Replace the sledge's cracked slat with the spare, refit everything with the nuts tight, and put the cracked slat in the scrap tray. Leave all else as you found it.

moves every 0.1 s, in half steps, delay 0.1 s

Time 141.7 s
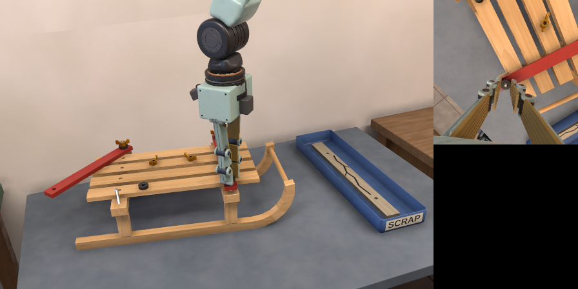C528 R497644483500600499548500588024e549459449

hold
R500502500500500500518
hold
hold
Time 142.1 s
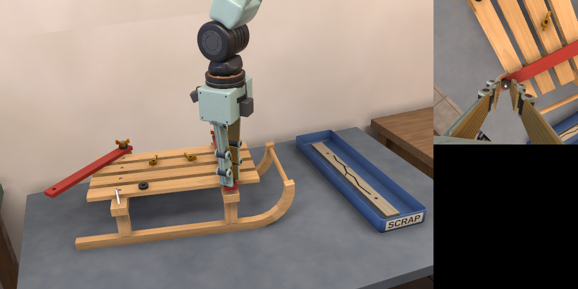C528 R497645483500600499548501588025e548460449

hold
hold
hold
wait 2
R500480500500500500506
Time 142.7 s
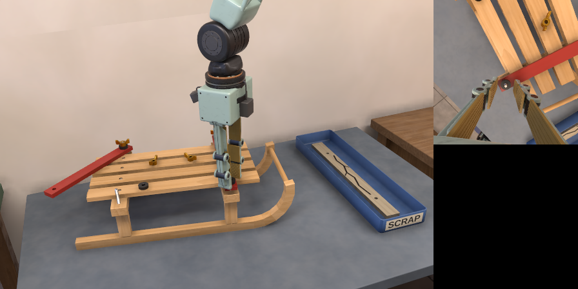C528 R497645483500600500548500588042e548460449

R497460503
R487458518500502500500
R475476535
R456490559499504498500
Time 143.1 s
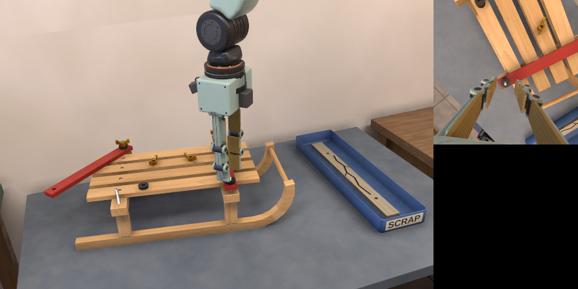C528 R496639484499600500548500588048e551457447

R440494578500504500500
R431500590500504500500
R432502592503506501500
R433502589
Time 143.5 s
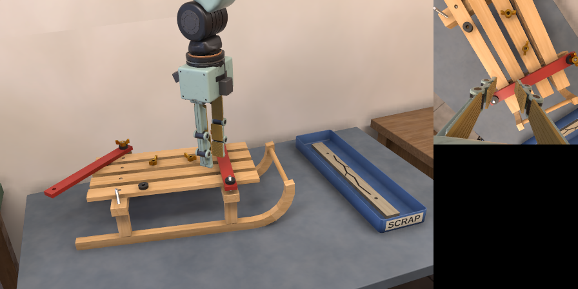C528 R485637499501600499551501586048e547463455

R438506581503504503500
R452510565503504501500
R466512545
R483510523
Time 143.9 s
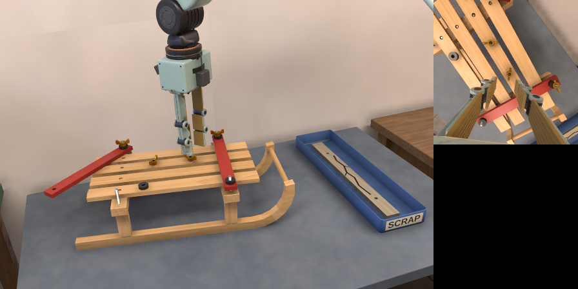C528 R473638516501600498554501584048e540473464

R494506507
R500500500
hold
R502504499
